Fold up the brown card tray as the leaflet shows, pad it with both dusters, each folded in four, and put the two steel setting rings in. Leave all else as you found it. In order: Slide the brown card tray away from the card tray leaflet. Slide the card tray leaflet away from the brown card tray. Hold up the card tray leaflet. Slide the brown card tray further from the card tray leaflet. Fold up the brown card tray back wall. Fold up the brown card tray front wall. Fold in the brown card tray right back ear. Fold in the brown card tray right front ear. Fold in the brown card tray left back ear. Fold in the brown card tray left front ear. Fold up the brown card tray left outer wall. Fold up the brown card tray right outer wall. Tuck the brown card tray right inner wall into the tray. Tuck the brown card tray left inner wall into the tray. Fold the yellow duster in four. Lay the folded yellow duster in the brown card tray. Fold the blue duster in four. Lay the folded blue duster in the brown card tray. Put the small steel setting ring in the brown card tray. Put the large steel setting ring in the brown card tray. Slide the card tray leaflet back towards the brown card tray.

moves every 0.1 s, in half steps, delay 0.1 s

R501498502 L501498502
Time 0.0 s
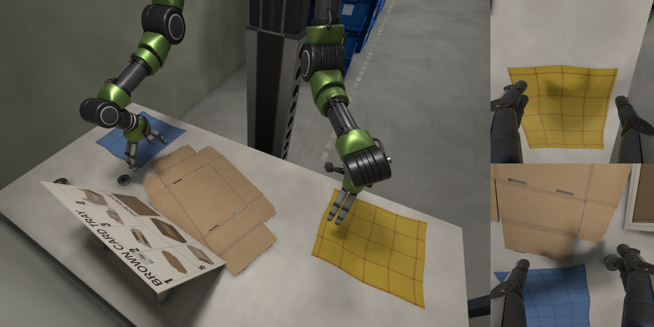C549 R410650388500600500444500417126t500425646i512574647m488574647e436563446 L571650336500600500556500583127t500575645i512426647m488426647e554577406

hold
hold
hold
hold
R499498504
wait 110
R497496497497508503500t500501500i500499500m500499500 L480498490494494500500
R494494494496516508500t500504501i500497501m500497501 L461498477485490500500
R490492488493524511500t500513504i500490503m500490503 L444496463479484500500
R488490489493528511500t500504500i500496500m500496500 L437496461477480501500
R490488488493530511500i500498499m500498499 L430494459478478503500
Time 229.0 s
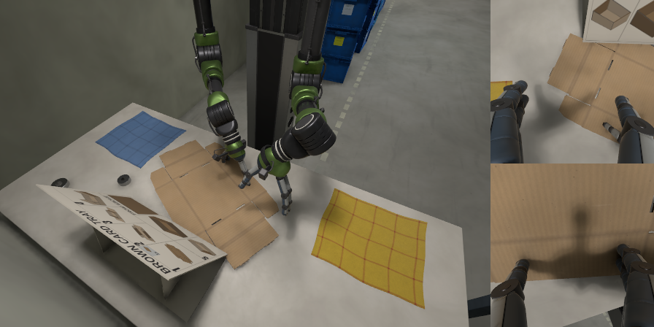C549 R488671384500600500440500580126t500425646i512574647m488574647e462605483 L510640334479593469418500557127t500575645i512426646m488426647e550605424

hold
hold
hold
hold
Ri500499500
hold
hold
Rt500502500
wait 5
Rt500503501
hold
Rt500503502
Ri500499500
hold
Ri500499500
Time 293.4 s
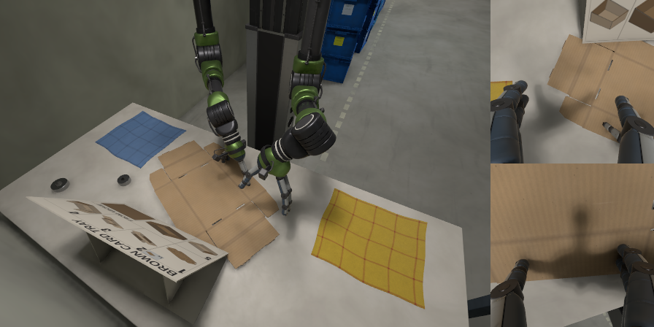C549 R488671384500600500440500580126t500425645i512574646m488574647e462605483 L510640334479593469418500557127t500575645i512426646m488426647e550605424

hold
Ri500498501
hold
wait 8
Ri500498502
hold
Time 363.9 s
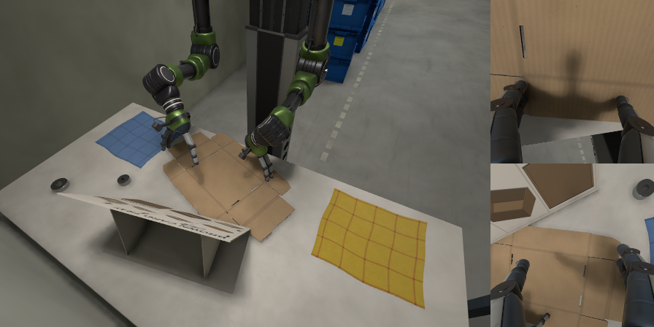C549 R442641379489595470419509558126t500425645i512573647m488574646e458605487 L507671389500600499433501574127t500575645i512426646m488426646e561604451

Lt500498502m500503502
hold
hold
Lt500497501
Lm500504501
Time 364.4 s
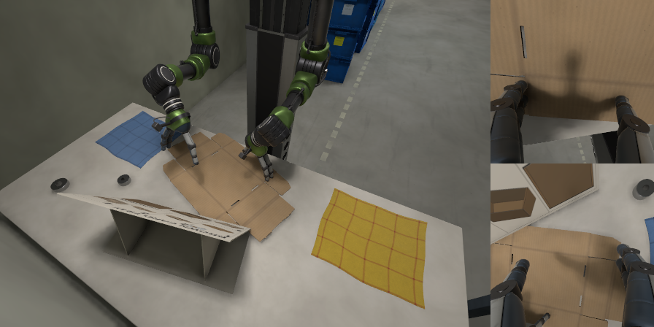C549 R442641379489595470419509558126t500425645i512573647m488574646e458605487 L507671389500600499433500574127t500575646i512426647m488426647e561604451

hold
hold
Lt500497501
hold
hold
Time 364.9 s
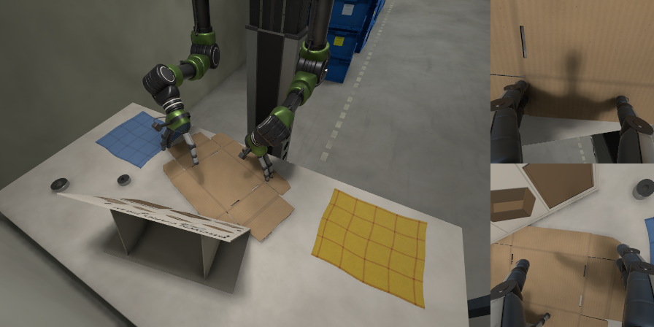C549 R442641379489595470419509558126t500425645i512573647m488574646e458605487 L507671389500600499433501574127t500575646i512426647m488426647e561604451

Lt500497501m500503501
hold
hold
hold
hold
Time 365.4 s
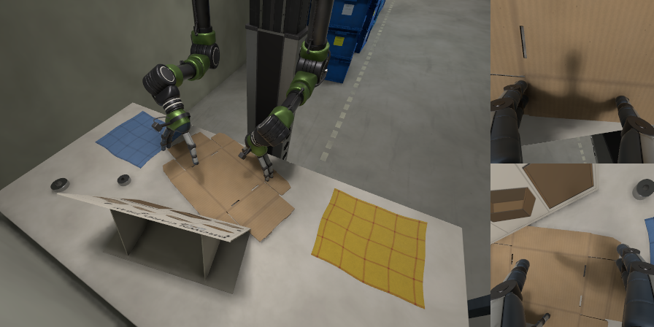C549 R442641379489595470419509558126t500425645i512573647m488574646e458605487 L507671389500600499433501574127t500576645i512426647m488426647e561604451

Lt500496501
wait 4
Lt500496502
hold
hold
Lt500496502
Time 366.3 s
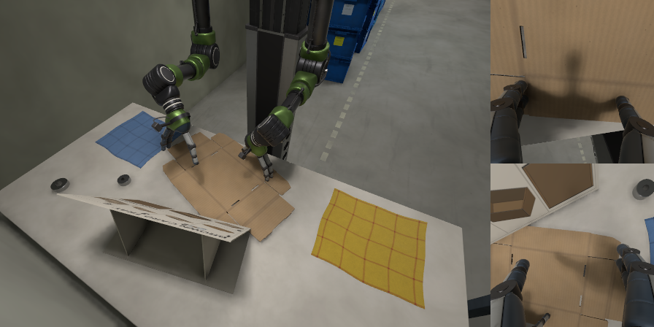C549 R442641379489595470419509558126t500425645i512573647m488574646e458605487 L507671389500600499433501574127t500575645i512426646m488426647e561604451

hold
hold
Lt500496502
hold
hold
hold
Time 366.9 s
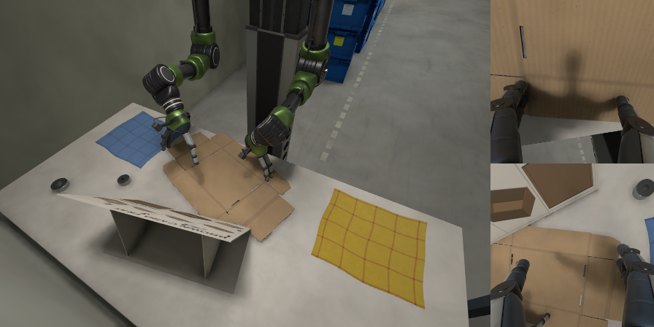C549 R442641379489595470419509558126t500425645i512573647m488574646e458605487 L507671389500600499433501574127t500575645i512426646m488426647e561604451

Li500502501
Lt500495502
hold
hold
hold
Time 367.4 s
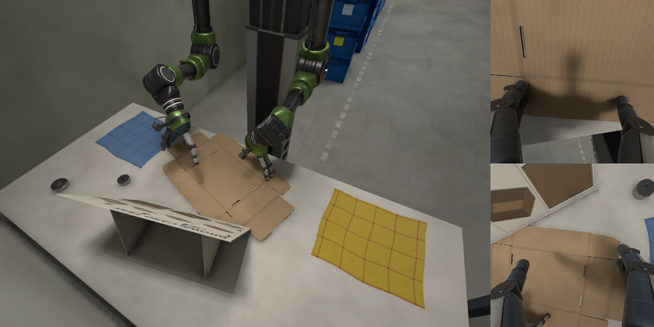C549 R442641379489595470419509558126t500425645i512573647m488574646e458605487 L507671389500600499433501574127t500575645i512426647m488426646e561604451

Lm500502501
hold
hold
Li500503501
hold
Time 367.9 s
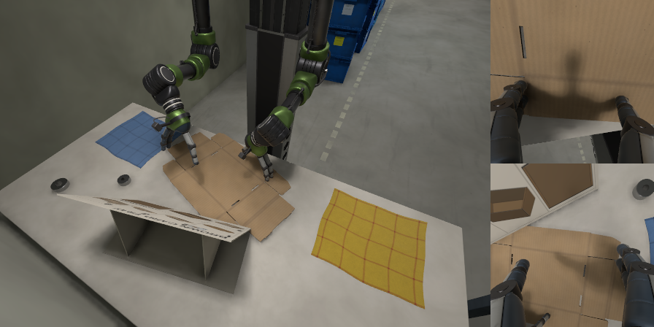C549 R442641379489595470419509558126t500425645i512573647m488574646e458605487 L507671389500600499433500574127t500575646i512426647m488426646e561604451

hold
hold
hold
hold
hold
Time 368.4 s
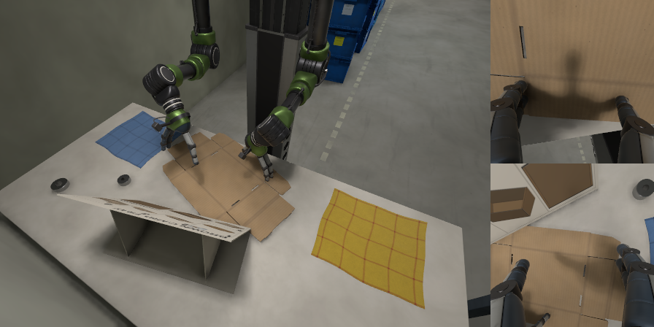C549 R442641379489595470419509558126t500425645i512573647m488574646e458605487 L507671389500600499433500574127t500575646i512426646m488426646e561604451

Lm500503501
hold
hold
hold
hold
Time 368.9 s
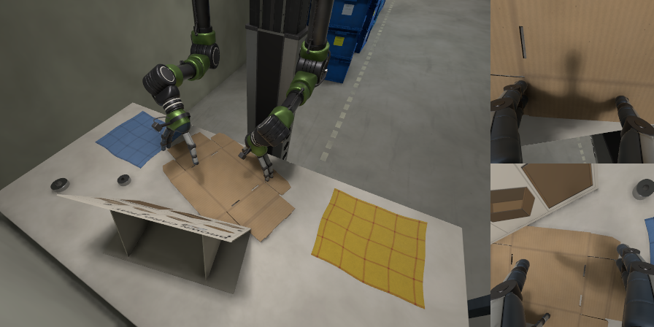C549 R442641379489595470419509558126t500425645i512573647m488574646e458605487 L507671389500600499433500574127t500575646i512426646m488426646e561604451

hold
Lm500503502
hold
hold
hold
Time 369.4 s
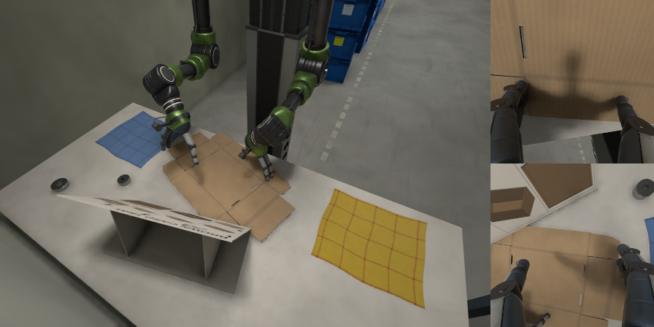C549 R442641379489595470419509558126t500425645i512573647m488574646e458605487 L507671389500600499433501574127t500575646i512426646m488425647e561604451

Lm500504501
hold
hold
hold
hold
hold
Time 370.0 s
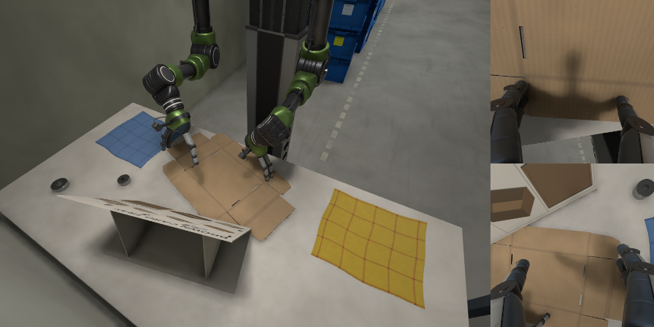C549 R442641379489595470419509558126t500425645i512573647m488574646e458605487 L507671389500600499433501574127t500575646i512426647m488426647e561604451

hold
hold
hold
hold
hold
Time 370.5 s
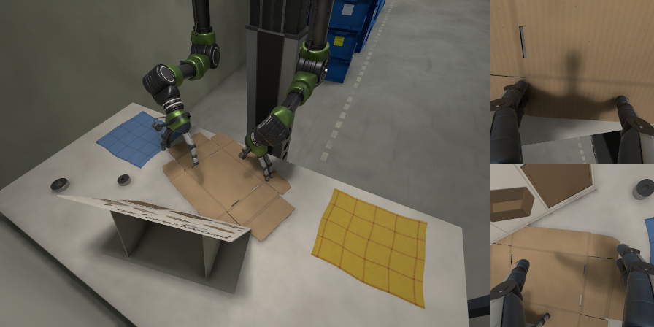C549 R442641379489595470419509558126t500425645i512573647m488574646e458605487 L507671389500600499433501574127t500575645i512426647m488426647e561604451

hold
hold
Lt500496502i500503502
hold
hold
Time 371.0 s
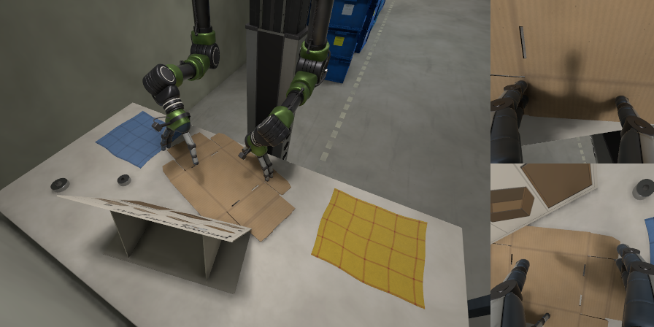C549 R442641379489595470419509558126t500425645i512573647m488574646e458605487 L507671389500600499433501574127t500575646i512426647m488426647e561604451

Li500503501
Lm500502501
hold
hold
hold
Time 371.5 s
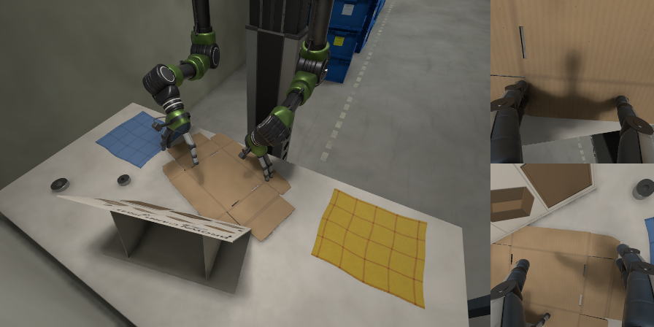C549 R442641379489595470419509558126t500425645i512573647m488574646e458605487 L507671389500600499433501574127t500575646i512426647m488426647e561604451

hold
hold
hold
Li500502500
Lt500495501
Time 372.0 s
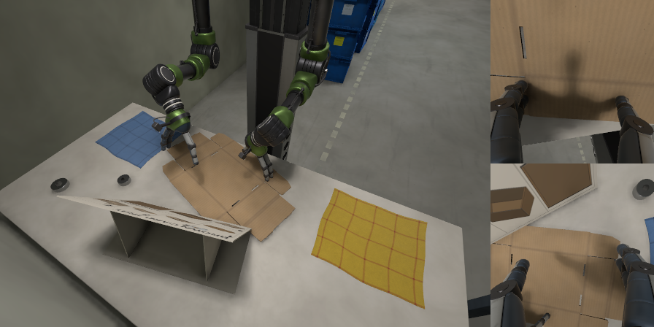C549 R442641379489595470419509558126t500425645i512573647m488574646e458605487 L507671389500600499433501574127t500575646i512426647m488426647e561604451

hold
hold
hold
hold
hold
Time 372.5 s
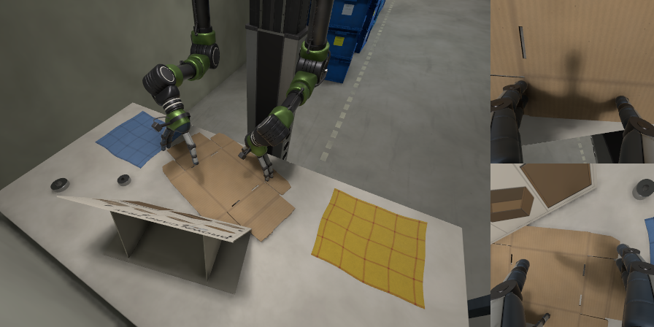C549 R442641379489595470419509558126t500425645i512573647m488574646e458605487 L507671389500600499433501574127t500575645i512426646m488426647e561604451

Li500502501
hold
Lt500495503
hold
hold
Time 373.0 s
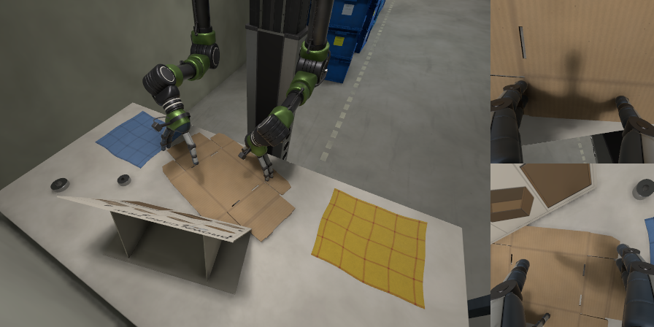C549 R442640379489595470419509558126t500425645i512573647m488574646e458605487 L507671389500600499433501574127t500575646i512426646m488426647e561604451

hold
Li500502501
hold
hold
hold
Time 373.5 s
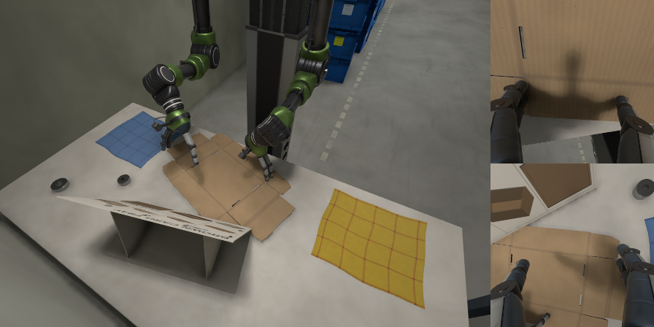C549 R442641379489595470419509558126t500425645i512573647m488574646e458605487 L507671389500600499433500574127t500575646i512426646m488426647e561604451

hold
Lm500504501
hold
hold
Lt500496501m500503501
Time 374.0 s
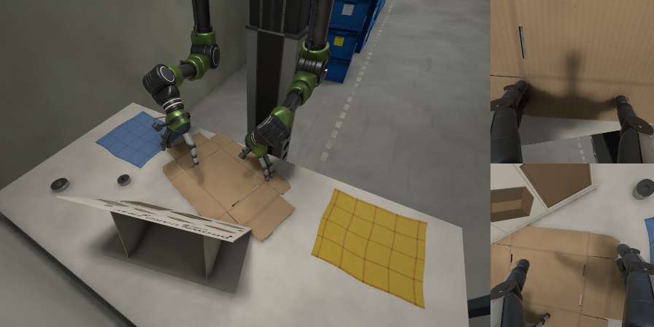C549 R442641379489595470419509558126t500425645i512573647m488574646e458605487 L507671389500600499433500574127t500575646i512426647m488427646e561604451

hold
hold
hold
hold
Lm500502501
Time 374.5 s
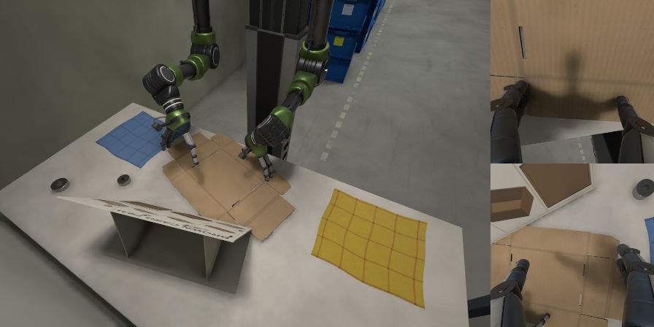C549 R442641379489595470419509558126t500425645i512573647m488574646e458605487 L507671389500600499433501574127t500575645i512426646m488426646e561604451

hold
hold
hold
Lt500496502
Li500502502
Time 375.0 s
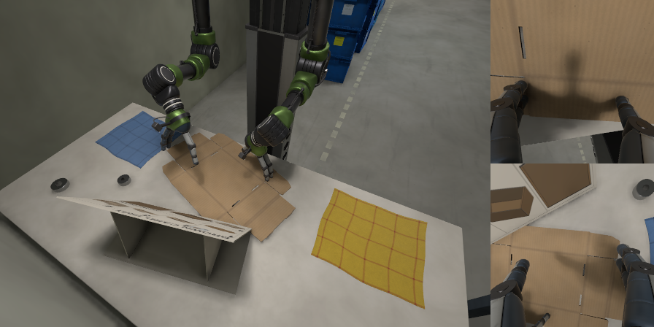C549 R442641379489595470419509558126t500425645i512573647m488574646e458605487 L507671389500600499433501574127t500575645i512426646m488426646e561604451

Lm500502502
Lt500495502
Li500502501
Lm500503501
Lt500496502
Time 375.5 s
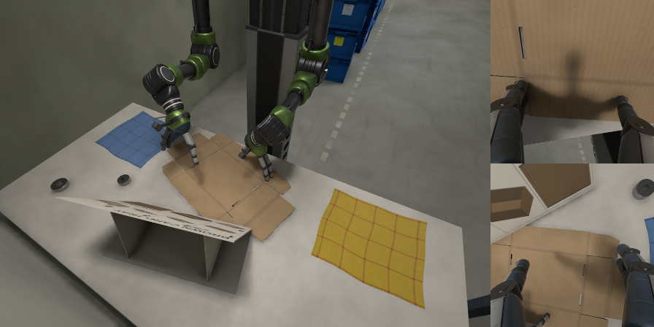C549 R442641379489595470419509558126t500425645i512573647m488574646e458605487 L507671389500600499433501574127t500575645i512425647m488425647e561604451

Li500503500
hold
Lm500503501
hold
hold
Lm500504501
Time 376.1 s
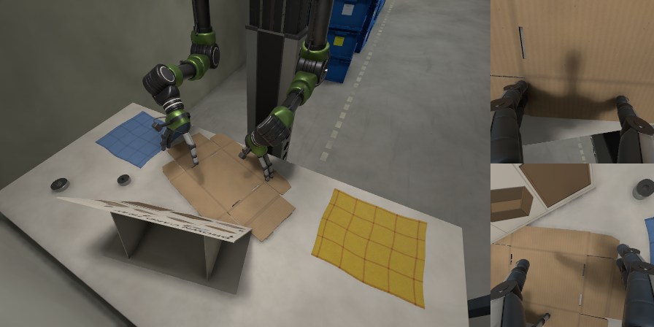C549 R442641379489595470419509558126t500425645i512573647m488574646e458605487 L507671389500600499433500574127t500575646i512426646m488426647e561604451

hold
hold
hold
Li500502501m500503501
hold
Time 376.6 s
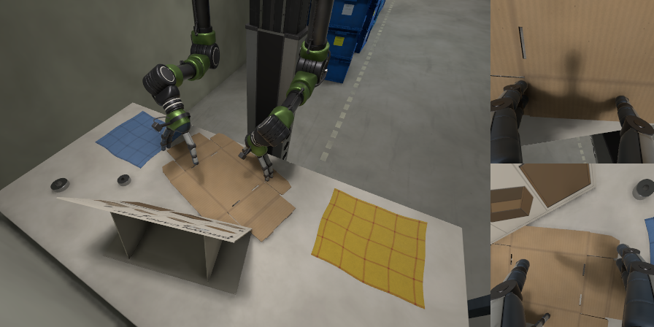C549 R442641379489595470419509558126t500425645i512573647m488574646e458605487 L507671389500600499433500574127t500575646i512426646m488426647e561604451

hold
hold
hold
hold
hold
